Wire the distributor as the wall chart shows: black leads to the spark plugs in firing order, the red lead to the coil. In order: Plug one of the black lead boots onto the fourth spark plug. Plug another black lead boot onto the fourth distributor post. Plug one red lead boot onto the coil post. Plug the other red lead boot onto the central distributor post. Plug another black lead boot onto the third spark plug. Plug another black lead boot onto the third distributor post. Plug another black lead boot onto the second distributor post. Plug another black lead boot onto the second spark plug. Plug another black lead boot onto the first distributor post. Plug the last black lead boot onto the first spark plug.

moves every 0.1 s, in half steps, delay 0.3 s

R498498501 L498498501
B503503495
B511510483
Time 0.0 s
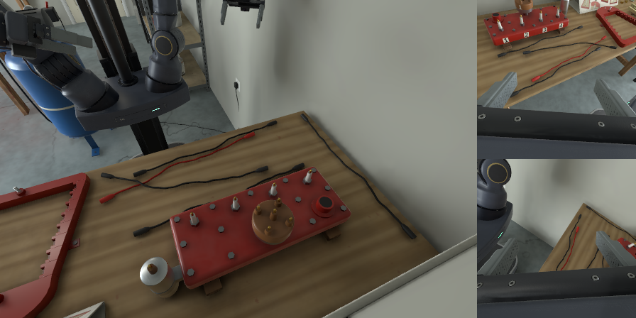C549 R405561391566551556575462446110e321525421 L497576464483552417402497518110e433521513

B522521467
R506502498 B532530452
B541536439
B547540431
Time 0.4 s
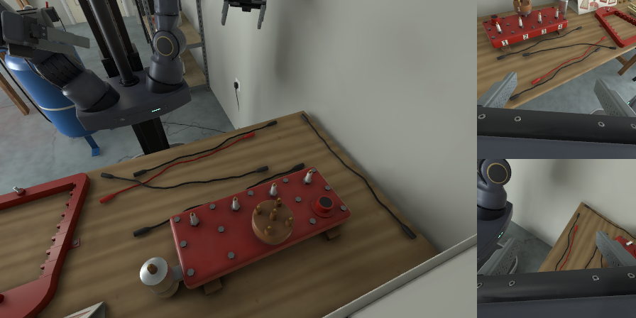C549 R405561389568551553573461444110e322525422 L499575459481552417402497521110e435521511

B548541430
B545540433
B538533443
B530527454
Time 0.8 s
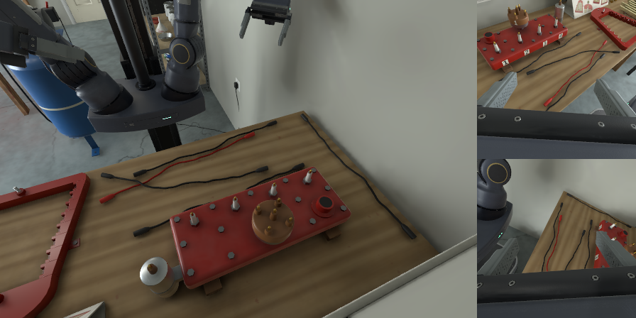C549 R409561376576551541563462432110e331525423 L514575429466552422407497538110e457521493

B520518470
B509508486
hold
hold
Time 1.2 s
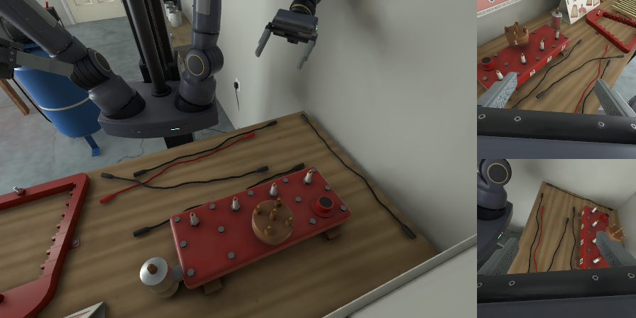C549 R411561364581551529551462423110e341525423 L522576400454552428414497552110e477521471

hold
hold
hold
hold
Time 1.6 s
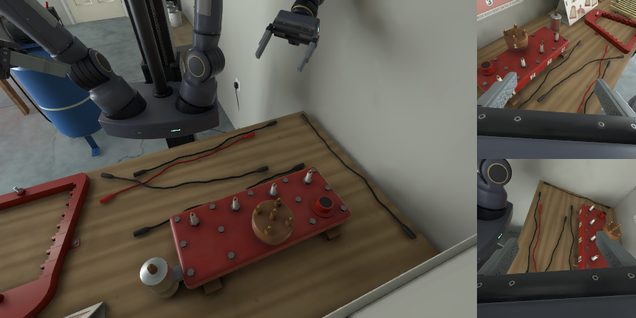C549 R410561364582551528550462423110e342525423 L522575398454552428415497553110e480521467

hold
R486492504496492505460
R475488506489480509460
R476510511484466515460
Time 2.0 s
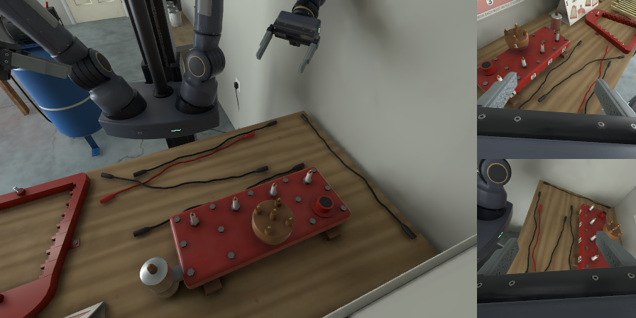C549 R410561363581551528550462423110e343525422 L522576398454552428415497553110e480521467

R482540516480454517500
R487560518480446517500
R487566518482442516460
R488566515484442515460
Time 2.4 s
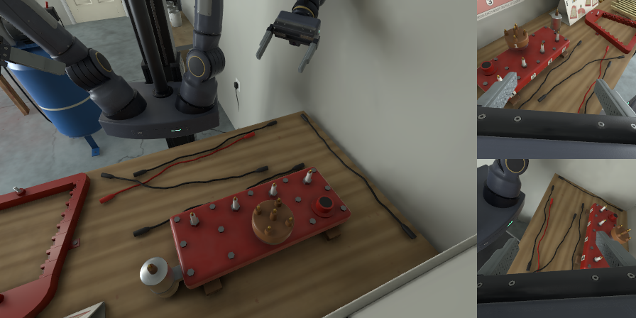C549 R406562365572559536566460436104e344525420 L522575398454552428415497553110e480521467

R487566513484442515463
R486570511485440514500
R484570508487440513500
R484568505489440512500
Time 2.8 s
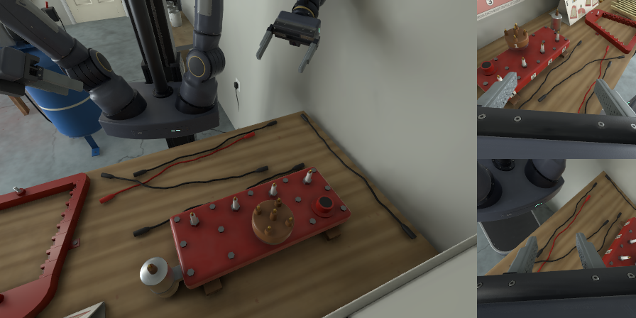C549 R404576368546572552589463473047e348528411 L522576398454552428415497553110e480521467

R484568505490440514500
R483570504490438514500
R482572502490438514500
R480574499491438513500
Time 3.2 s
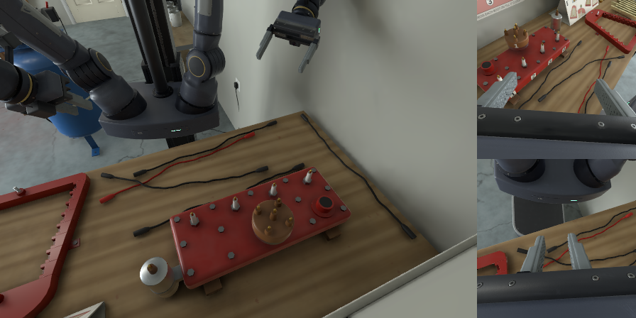C549 R401590369515580559594471516031e353531402 L522576398454552428415497553110e480521467

R480576499491440513500
R479576497493440514500
R481580496491440515500
R480584494492442517500
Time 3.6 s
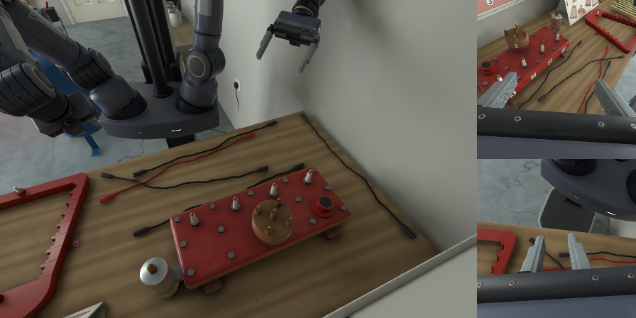C549 R398605368482583553581481556031e360534396 L522576398454552428415497553110e480521467

R478588495492446517500
R478584495494452516500
R481580496494460513500
R484570498495474508500
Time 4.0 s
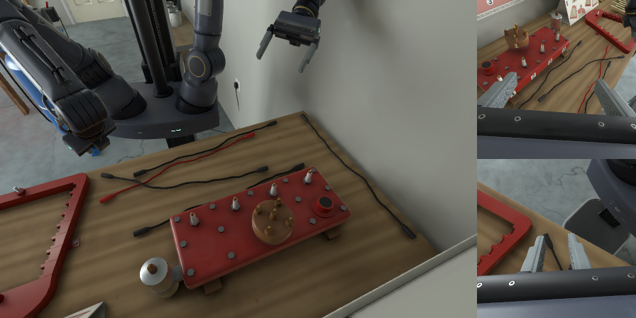C549 R394622367454581535552493585031e367537391 L522576398454552428415497553110e480521467

R487558501496484505500
R491534501
hold
R497500502500500500500
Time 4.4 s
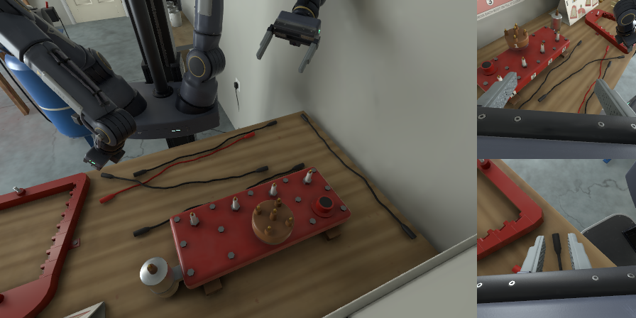C549 R390638366440578519530499595031e374541386 L522576398454552428415497553110e480521467

hold
R497502502
R494522502500496500500
R489544505500490500500
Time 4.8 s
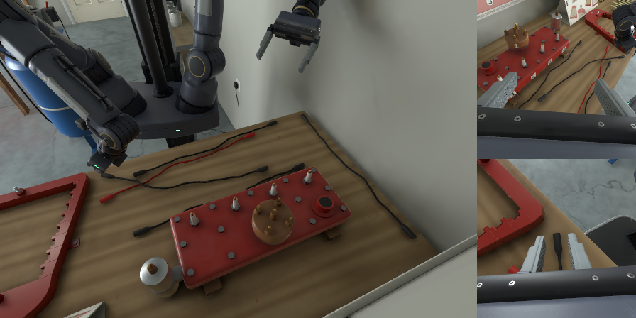C549 R390641366439577518528500596031e375543385 L522576398454552428415497553110e480521467

R487554506500490500500
R487552506
R491538504499498498500
R492526503
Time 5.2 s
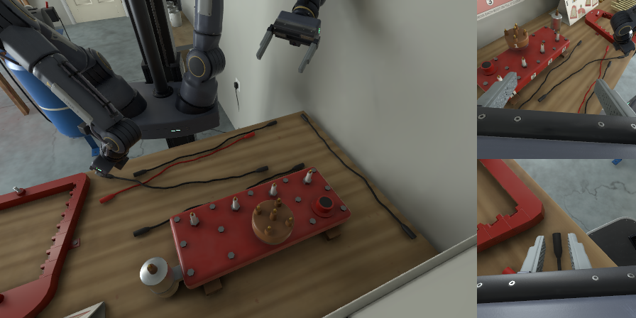C549 R388647367438577515523500597031e376545383 L522576398454552428415497553110e480521467

R495512503
hold
R498500501
R500500500500500500469
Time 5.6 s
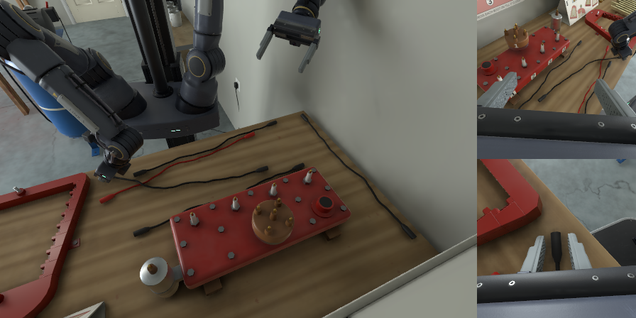C549 R387655367438577514522500598031e378548380 L522576398454552428415497553110e480521467

hold
hold
hold
hold
hold
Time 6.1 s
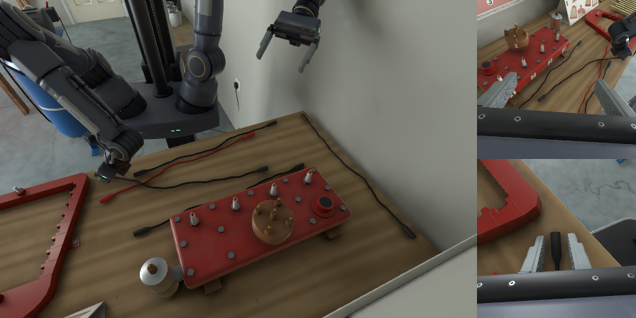C549 R387655367438577514522500598031e378549380 L522576398454552428415497553110e480521467

hold
hold
R497480502
R498456501499500498500
R507432496496500491500
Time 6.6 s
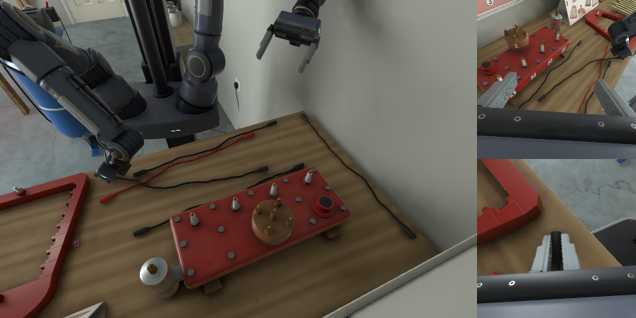C549 R387655367438577514522500598013e378549380 L522576398454552428415497553110e480521467

R520420490496500479500
R540418474493502467500
R559424462490502459500
R576436451488502455500
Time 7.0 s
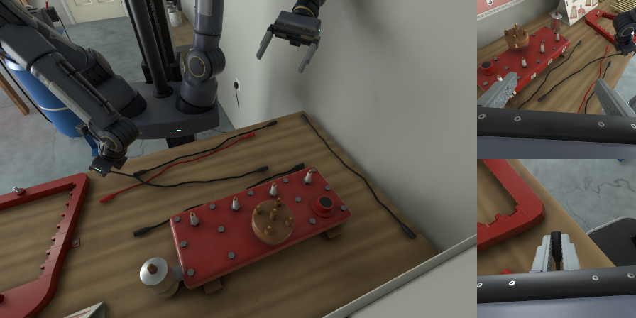C549 R388645366442580513522500598013e375544384 L522576398454552428415497553110e480521467

R584448449487502454500
R589454446489504453500
R590460444489504453500
R589466443489504453500
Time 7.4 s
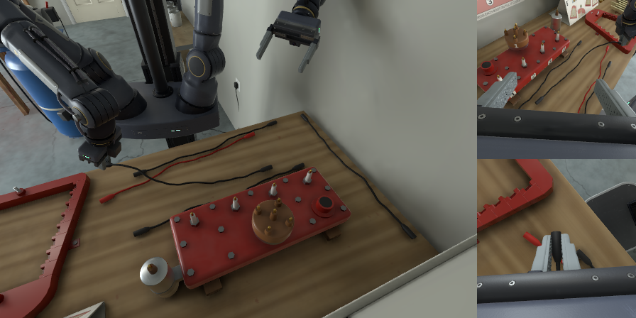C549 R401631358468594507523500597013e365536392 L522576398454552428415497553110e480521467

R594466442485504450500e483514485
R590470444486504452500
R590472444486502452500
R592474443486502449500
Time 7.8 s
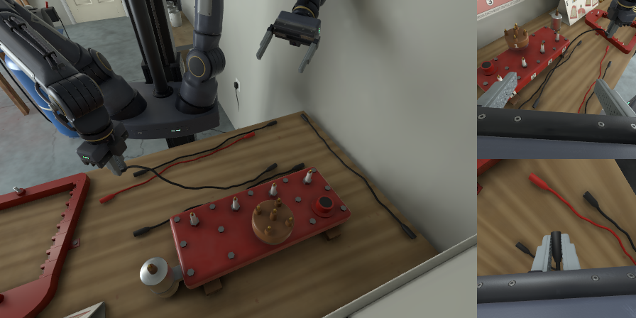C549 R420623346500600500526500597013e362536392 L522576398454552428415497553110e480521467

R590476444485504450500
R592480443484504449500
R591482446484502449500
R585488448486502452500
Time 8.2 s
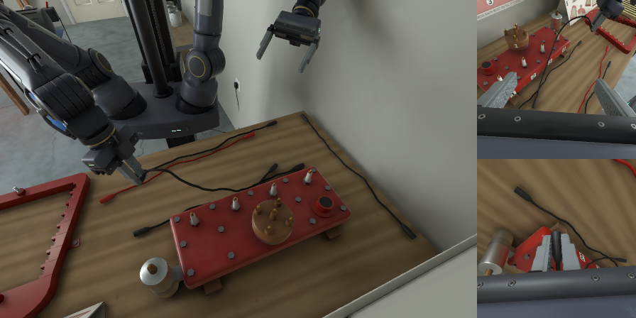C549 R439617334534594490528500596013e360540387 L522576398454552428415497553110e480521467

R577494453487502458500
R571506462489500464500
R557516470491500475500
R543524482495500484500
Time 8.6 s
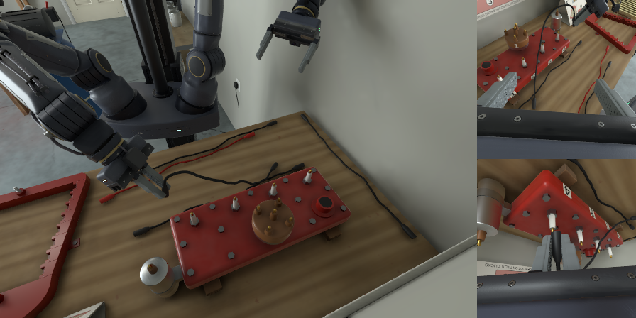C549 R457614323562576481530500595013e359548380 L522576398454552428415497553110e480521467

R528522492497500492500
R513514499
hold
hold
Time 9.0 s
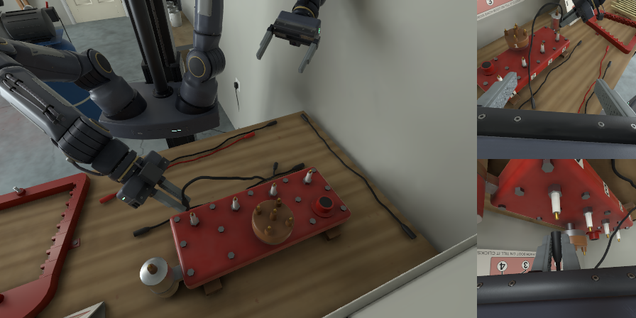C549 R468617317573564477530500596013e362557373 L522576398454552428415497553110e480521467

hold
hold
hold
R495498503
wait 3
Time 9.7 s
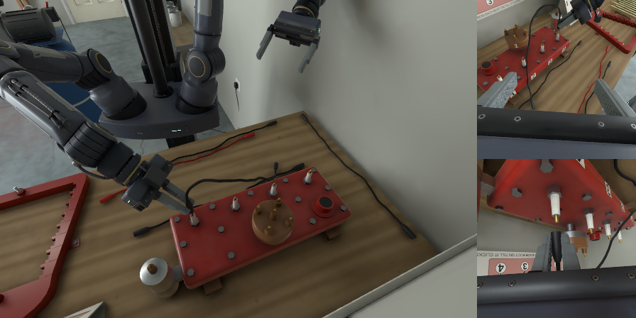C549 R469618317574564477530500595013e363559372 L522576398454552428415497553110e480521467

R499506506
R497516507501500502500
R497518507
R498514504
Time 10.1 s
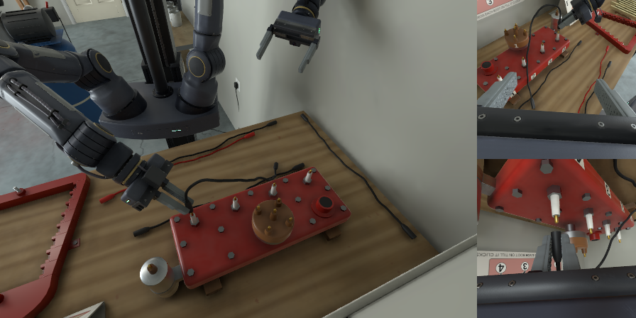C549 R469618317574564477530500595013e363559372 L522576398454552428415497553110e480521467

R498510504
R497508502
hold
hold
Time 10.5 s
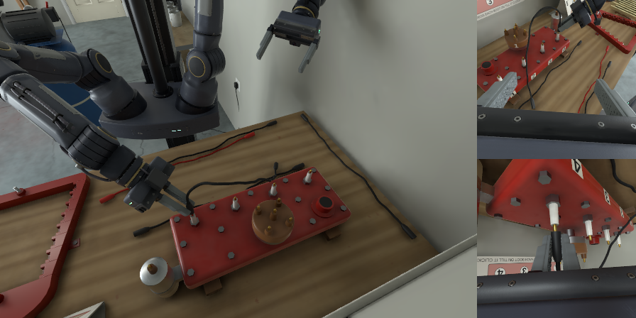C549 R469622318573565478530500595013e363559371 L522576398454552428415497553110e480521467

hold
R496506505
R494510506
R494518506
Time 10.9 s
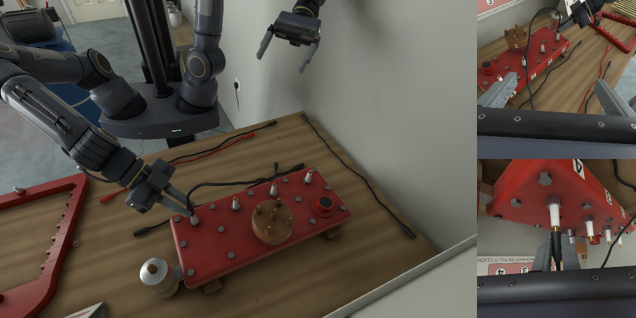C549 R469623317573564477530500595013e363560371 L523576398454552428415497553110e480521467

R494528506502498503500
R494536506
R494542506
R494546506
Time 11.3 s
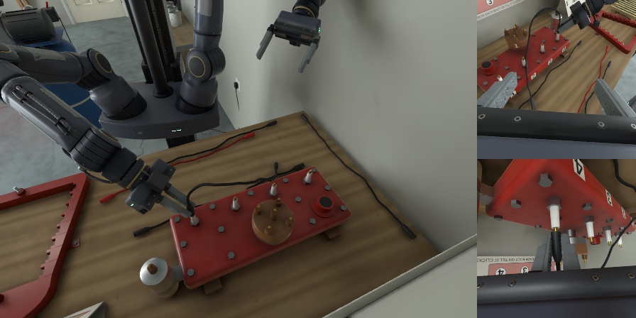C549 R469623317574563476530501595013e363560371 L522576398454552428415497553110e480521467

R494548506
hold
R494542506
hold
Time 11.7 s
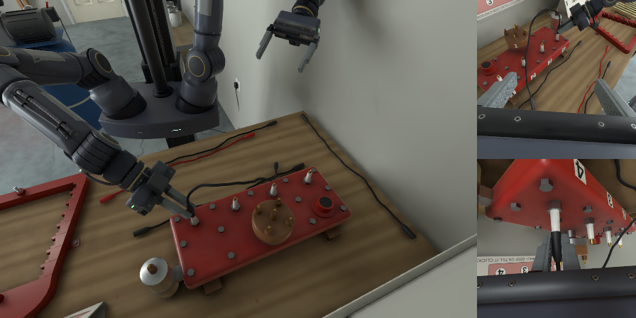C549 R469625317575561476530501595013e362562369 L522576398454552428415497553110e480521467

hold
R494528506
R494514506
R494504506
R494496506
R494494506
hold
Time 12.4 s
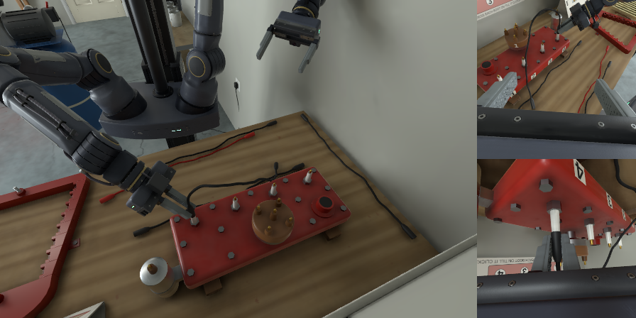C549 R469625317574563477530500596013e362562370 L522576398454552428415497553110e480521467

hold
hold
R496496505
R498498504500500500512
hold
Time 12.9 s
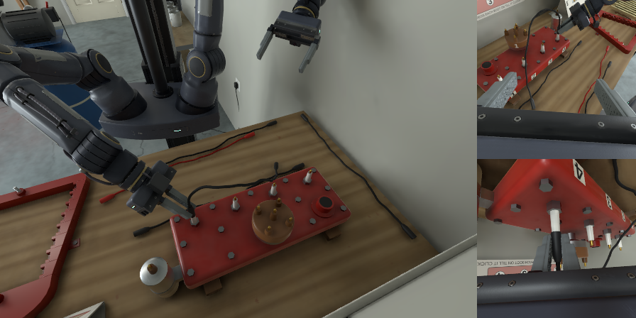C549 R469625317573565477530500596013e363561370 L522576398454552428415497553110e480521467

hold
hold
R496496500 L498496501500502500460
R484484505501500502500 L502484506503510498460
R469466511502498506500 L506472510507522493460
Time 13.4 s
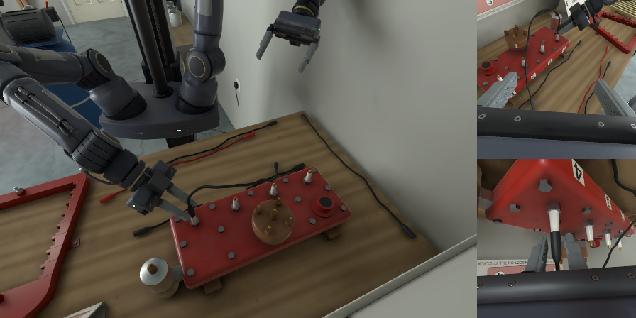C549 R469625318573564477530500596025e364561370 L522575398454552428415497553110e480521467

R451446520503494512500 L505482504510538486500
R435434525507492522509 L499502491513552482500
R421428532509488532500 L495520482513560482460
R414428536511484543500 L494528480511562481460
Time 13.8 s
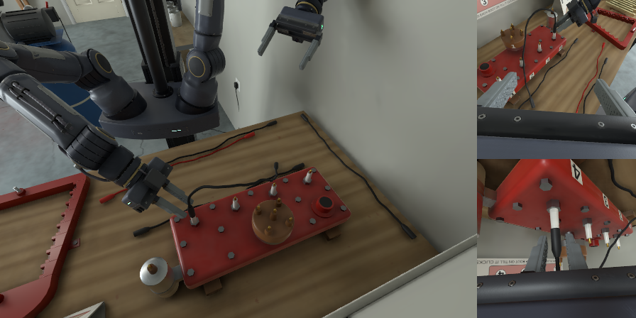C549 R466622318572566478529500596025e362558372 L523573399450555433419497559110e482521466

R409434539510482548500 L494534480509562480465
R404440540509482551500 L495536477505562478500
R401452542507484552500 L496538479501560480500
R399458543507482555500 L498538478500562481500
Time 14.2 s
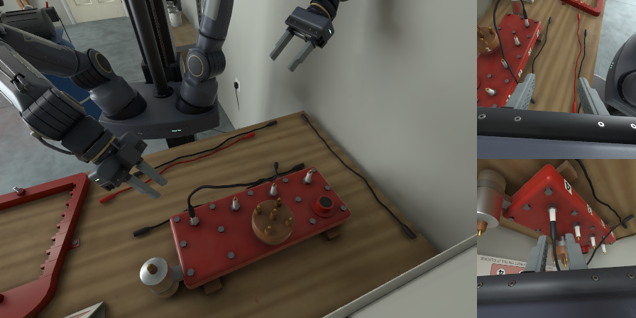C549 R452608324558580487522500598025e358548380 L523576396437567461448499585052e494524459

R397466543505482556500 L499540479499562479500
R397472543503482557500 L499544477497562481500
R395480544502484556500 L499544479495562482500
R395486544501484554500e496482524 L500546481494564483500
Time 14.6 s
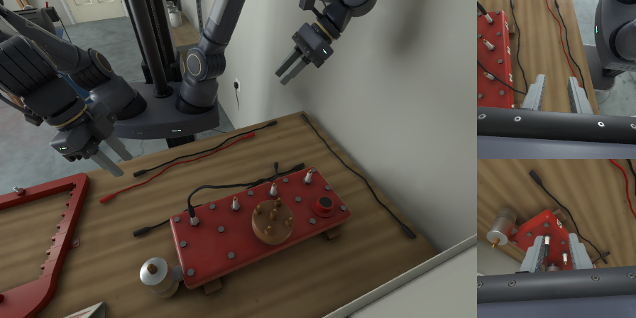C549 R432598332527596497509501600034e359540388 L523583391436577492489502599032e504528450

R403490538500486548500 L501548480491562482500
R412492533498488542500 L501550480490562485500
R426492529499492532500 L504550483490562485500
R440492524499494520500 L504552483489562486500
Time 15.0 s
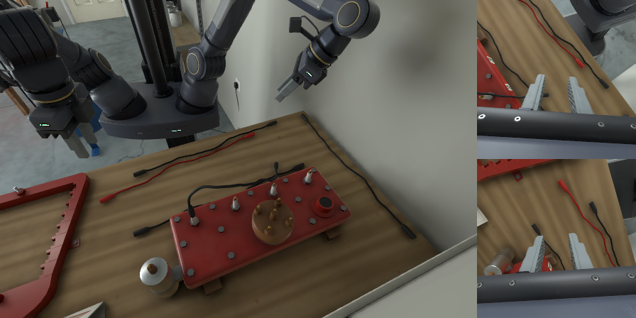C549 R412593340489599499497501600034e360535394 L523593386449585516534503594032e509532441

R465494515501496509500 L505556482487560487500
L505558482486562490500
L506564484486562490500
L507566486486562493514
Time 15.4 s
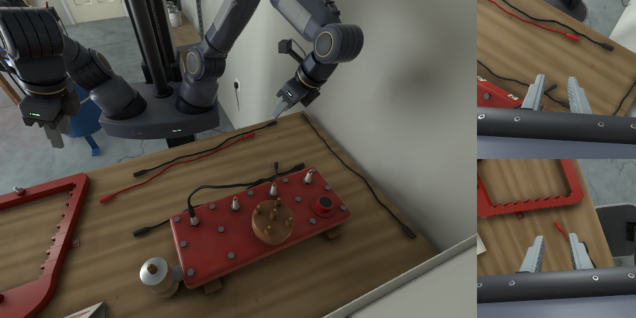C549 R397592346468595496491500600034e357532400 L524604382468591528572503570032e510534435

L509570487486562493500e515510493
L510574489487558494500
L506578491488552496500
L506576494489542498500
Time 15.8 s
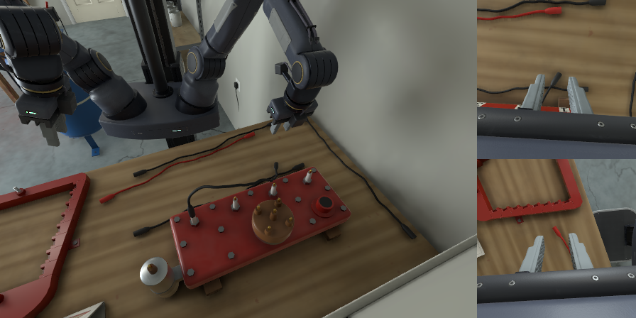C549 R395592346466594497490500599034e356531400 L526617378487595529595503532032e511535432

L503570498491532497500
L503556501493518497500
L499534503497508499500
hold
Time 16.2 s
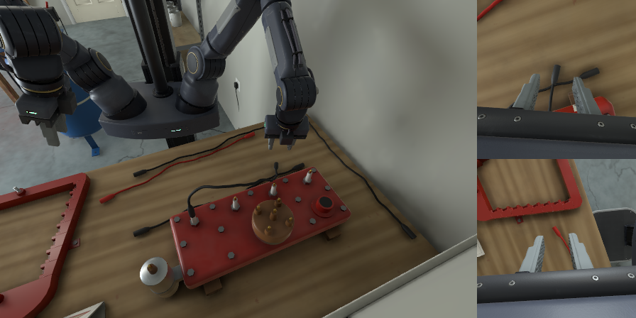C549 R395592346466594497490500599034e356531400 L528633376500597523600501494046e515538430

hold
hold
L498498501
hold
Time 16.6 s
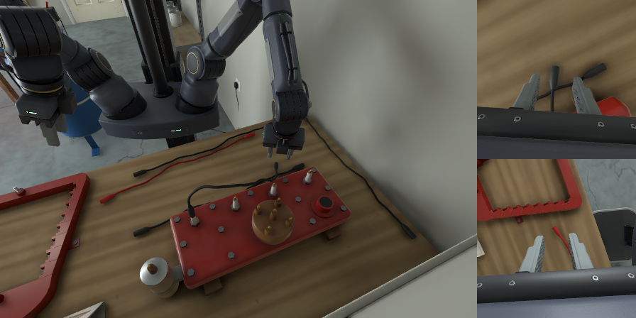C549 R395592346466594497490500599034e356531400 L528641376503598521599500485046e516540428

L498496501
hold
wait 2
L495522503498504501485
L493544504497506499500
